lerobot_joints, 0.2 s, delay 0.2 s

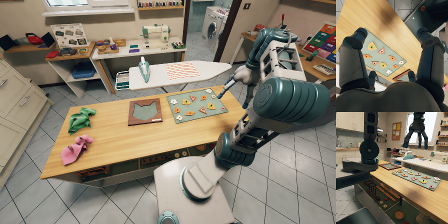R joints 68 -36 -4 94 -2 90 -118, 383 -309 335, 0 0 -100, 2 100 0, 159, tips 0 -89 158, 90 0 158, 0 90 158, -90 0 158. Torso joints 566. Base. Camera 13 147 751, 61 -13 -78, -21 -98 0
{"j1.pos": 67.7, "j2.pos": -36.3, "j3.pos": -4.0, "j4.pos": 94.2, "j5.pos": -1.9, "j6.pos": 90.0, "j7.pos": -118.2, "grip.pos": 99, "thumb_x.pos": 0.0, "thumb_y.pos": -89.0, "thumb_z.pos": 158.0, "index_x.pos": 89.6, "index_y.pos": 0.0, "index_z.pos": 158.0, "middle_x.pos": 0.0, "middle_y.pos": 89.5, "middle_z.pos": 158.0, "ring_x.pos": -89.5, "ring_y.pos": 0.0, "ring_z.pos": 158.0, "t1.pos": 565.5, "forward.pos": 0.0, "left.pos": 0.0, "turn_left.pos": 0.0}

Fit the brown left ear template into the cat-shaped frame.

{"j1.pos": 63.0, "j2.pos": -33.2, "j3.pos": -1.4, "j4.pos": 98.4, "j5.pos": -0.3, "j6.pos": 83.1, "j7.pos": -97.9, "grip.pos": 78, "thumb_x.pos": 0.0, "thumb_y.pos": -70.1, "thumb_z.pos": 157.8, "index_x.pos": 70.9, "index_y.pos": 0.0, "index_z.pos": 157.9, "middle_x.pos": 0.0, "middle_y.pos": 70.9, "middle_z.pos": 157.9, "ring_x.pos": -70.9, "ring_y.pos": 0.0, "ring_z.pos": 157.9, "t1.pos": 565.5, "forward.pos": -0.1, "left.pos": 0.0, "turn_left.pos": 0.0}
